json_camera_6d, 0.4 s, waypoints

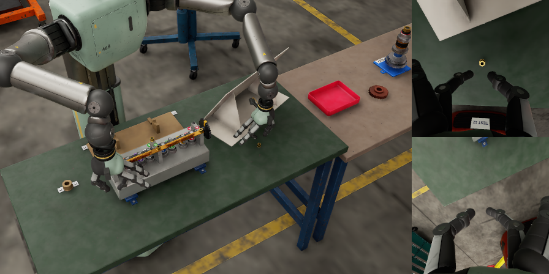R -279 150 1415, 1 70 71, 99 -13 11, 20, tips 0 -19 145, 23 103 129, 0 18 147, -23 103 129. L 223 -10 1927, -4 72 69, 90 -27 33, 26, tips 0 23 145, 23 -103 129, 0 -21 146, -23 -103 129. Base. Camera 1438, 0 -70 -72
{"right": {"position": [-0.279, 0.150, 1.415], "rotation": [-0.167, -0.703, 0.691, 0.986, -0.128, 0.108], "gripper": 0.020, "thumb": [0.000, -0.019, 0.145], "index": [0.023, 0.103, 0.129], "middle": [0.000, 0.018, 0.147], "ring": [-0.023, 0.103, 0.129]}, "left": {"position": [0.223, -0.010, 1.927], "rotation": [-0.425, -0.641, 0.639, 0.904, -0.267, 0.333], "gripper": 0.026, "thumb": [0.000, 0.023, 0.145], "index": [0.023, -0.103, 0.129], "middle": [0.000, -0.021, 0.146], "ring": [-0.023, -0.103, 0.129]}, "base": [0.000, 0.000, 0.000]}

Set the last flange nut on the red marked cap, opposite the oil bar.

{"right": {"position": [-0.279, 0.151, 1.415], "rotation": [-0.167, -0.704, 0.690, 0.986, -0.128, 0.107], "gripper": 0.020, "thumb": [0.000, -0.019, 0.144], "index": [0.023, 0.103, 0.129], "middle": [0.000, 0.019, 0.147], "ring": [-0.023, 0.103, 0.129]}, "left": {"position": [0.226, 0.007, 1.947], "rotation": [-0.495, -0.618, 0.610, 0.868, -0.318, 0.382], "gripper": 0.026, "thumb": [0.000, 0.022, 0.145], "index": [0.023, -0.103, 0.129], "middle": [0.000, -0.021, 0.146], "ring": [-0.023, -0.103, 0.129]}, "base": [0.000, 0.000, 0.000]}
